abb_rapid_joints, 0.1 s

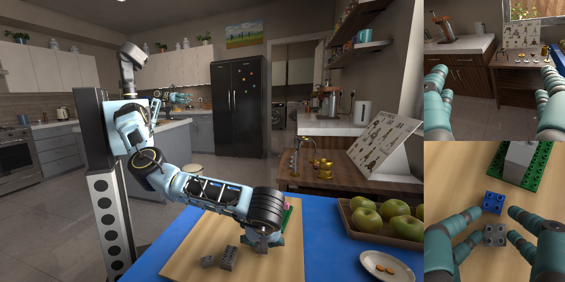R joints 18 63 0 45 95 -95 -15, 410 -563 43, 25 56 -79, 91 -40 0, 31, tips 19 -23 131, 19 24 131, -19 25 131, -19 -24 131. L joints -7 44 71 128 100 -83 68, 377 421 424, 91 -38 -19, -40 -90 -14, 112, tips 19 66 131, 19 -66 131, -19 -66 131, -19 66 131. Torso joints 635. Base. Camera 180 -997 439, 23 95 -23, 97 -25 -6
T_ROB_R: MoveAbsJ [17.5,62.9,-0.1,45.5,95.1,-94.9,-15.1], vmax, fine, tool0;
T_ROB_R: g_MoveTo 31.4;
T_ROB_R: Set_thumb [18.6,-23.3,131.1];
T_ROB_R: Set_index [18.6,24.2,131.3];
T_ROB_R: Set_middle [-18.6,24.8,130.7];
T_ROB_R: Set_ring [-18.6,-23.6,131.2];
T_ROB_L: MoveAbsJ [-7.5,43.7,71.1,128.4,99.7,-82.6,67.8], vmax, fine, tool0;
T_ROB_L: g_MoveTo 111.7;
T_ROB_L: Set_thumb [18.6,66.1,131.0];
T_ROB_L: Set_index [18.6,-66.2,131.0];
T_ROB_L: Set_middle [-18.6,-66.2,131.0];
T_ROB_L: Set_ring [-18.6,66.2,131.0];
Set_torso [635.2];
Set_base [0.0,0.0,0.0];

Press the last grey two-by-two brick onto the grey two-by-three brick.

T_ROB_R: MoveAbsJ [17.8,62.6,-0.4,45.1,94.8,-94.6,-15.4], vmax, fine, tool0;
T_ROB_R: g_MoveTo 24.9;
T_ROB_R: Set_thumb [18.6,-20.8,131.1];
T_ROB_R: Set_index [18.6,20.3,131.3];
T_ROB_R: Set_middle [-18.6,21.7,130.8];
T_ROB_R: Set_ring [-18.6,-21.1,131.2];
